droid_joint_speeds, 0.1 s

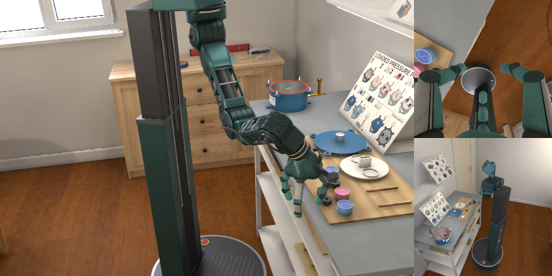R joints 55 45 72 41 -105 115, 444 -391 113, 0 0 -100, -90 -43 0, 73, tips 0 -45 152, 39 22 152, -39 22 153. Torso joints 696. Base. Camera 528 -1329 782, -30 84 -45, 95 30 -8

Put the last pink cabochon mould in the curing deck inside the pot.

[-0.03, 0.05, -0.14, -0.04, 0.07, -0.03, 0.51, 0.000, 0.000, 0.000, 0.000, 0.000, 0.000, 0.000, 0.000, 0.000, 0.000, -0.001, 0.000, 0.56]
